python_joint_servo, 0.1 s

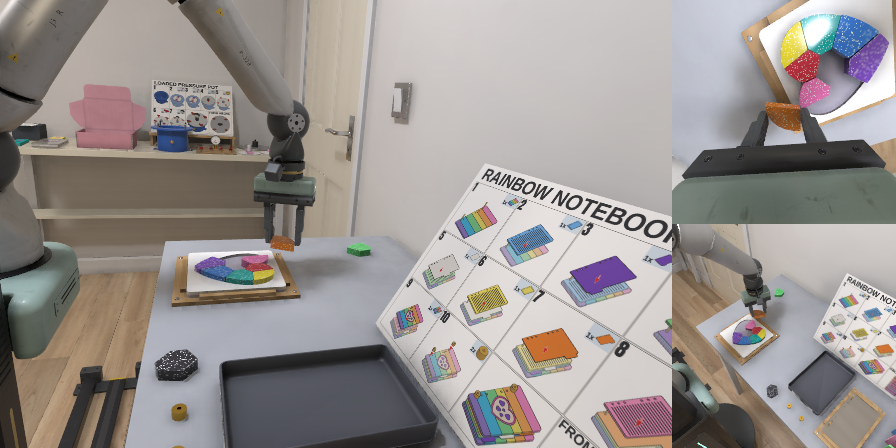R joints 90 27 9 113 -6 40 -57, 99 -464 70, 0 0 -100, 34 94 0, 46. Torso joints 472. Base. Camera -684 -317 349, 91 -29 -29, -28 -96 8
arm.servo_j([1.573, 0.475, 0.156, 1.969, -0.111, 0.702, -1.003])
arm.gripper.move(0.046)
torso.move(0.472)
base.move(0.000, 0.000, 0.000)

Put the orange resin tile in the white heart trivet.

arm.servo_j([1.625, 0.437, 0.266, 2.059, -0.179, 0.668, -1.228])
arm.gripper.move(0.040)
